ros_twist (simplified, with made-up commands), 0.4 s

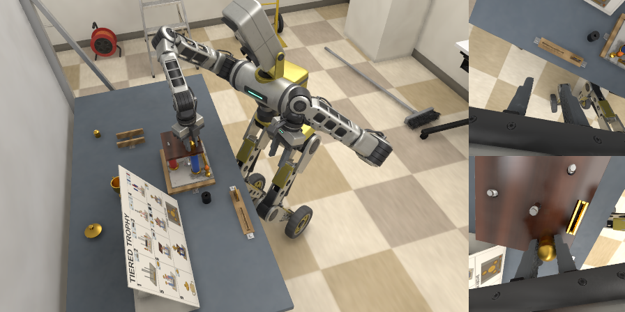R 405 -61 166, 0 0 -100, -100 2 0, 24. L 334 287 293, 28 -9 -95, -29 -96 0, 42. Base. Camera 943 733 1106, -47 -49 -73, -69 72 -4

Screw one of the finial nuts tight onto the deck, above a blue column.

right_twist: {linear: {x: 0.002, y: 0.001, z: 0.000}, angular: {x: 0.00, y: 0.00, z: -0.01}}
right_gripper: {position: 0.035}
left_twist: {linear: {x: 0.000, y: 0.000, z: 0.000}, angular: {x: 0.00, y: 0.00, z: 0.00}}
left_gripper: {position: 0.042}
cmd_vel: {linear: {x: 0.000, y: 0.000}, angular: {z: 0.000}}
